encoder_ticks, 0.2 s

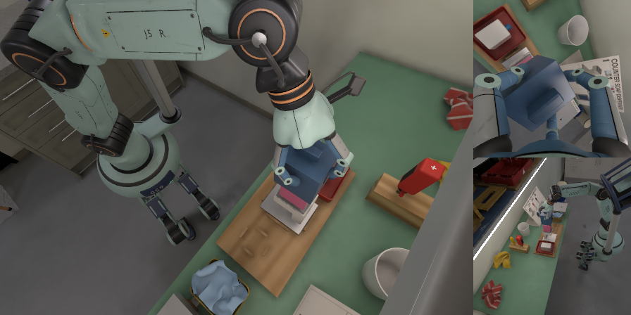R joints -39 11 69 -20 69 88, 499 293 343, 43 8 -90, 61 -75 23, 64, tips 0 -48 146, 22 13 145, -40 23 146. Torso joints 156. Base. Camera 576 101 722, -44 22 -87, 63 77 -12
1610,2168,2829,1825,2831,3049,64,0,-48,146,22,13,145,-40,23,146,156,0,0,2048

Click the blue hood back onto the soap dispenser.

1611,2175,2877,1821,2783,3068,49,0,-14,137,-7,-4,128,-2,-5,127,156,0,0,2048
